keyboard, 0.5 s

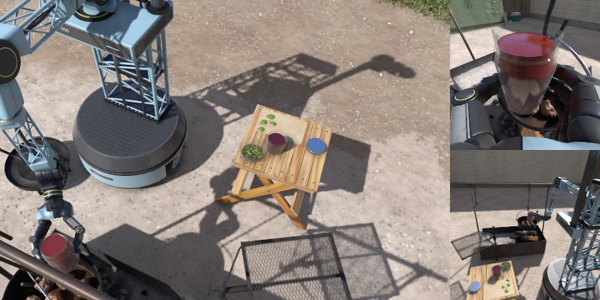R -458 1294 432, 24 31 -92, -97 0 -26, 85, tips 0 -56 176, 30 51 178, 0 53 178, -30 51 178. Camera 1937, 6 83 56, 100 -7 0

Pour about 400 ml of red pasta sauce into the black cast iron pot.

> r1 x15
